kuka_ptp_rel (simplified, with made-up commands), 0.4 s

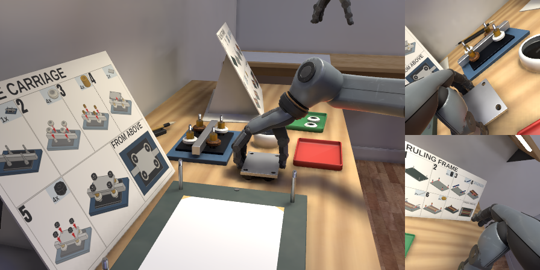R joints 38 53 -33 133 40 -98 62, 529 -144 293, 0 0 -100, 100 0 0, 96, tips 17 -13 122, 29 106 123, 6 107 125, -18 107 121. L joints -31 42 -5 124 5 -59 54, 392 412 25, -1 0 -100, -89 -46 1, 72, tips 17 -3 124, 28 -92 125, 6 -92 124, -17 -92 121. Torso joints 703. Camera -95 1139 395, 64 -69 -34, -74 -68 0

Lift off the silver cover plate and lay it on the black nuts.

R: PTP_REL {A1 0.09, A2 -0.05, A3 -0.06, A4 -0.07, A5 0.00, A6 -0.03, A7 0.00}
L: PTP_REL {A1 0.12, A2 0.48, A3 -0.23, A4 -0.24, A5 0.10, A6 0.21, A7 0.46}
L: GRIP(72.3)
L: SET_thumb({thumb_x -2.8, thumb_y 38.3, thumb_z 5.0})
L: SET_index({index_x 1.0, index_y -20.2, index_z 0.1})
L: SET_middle({middle_x 0.0, middle_y -12.8, middle_z 1.1})
L: SET_ring({ring_x 0.0, ring_y -6.0, ring_z -0.2})
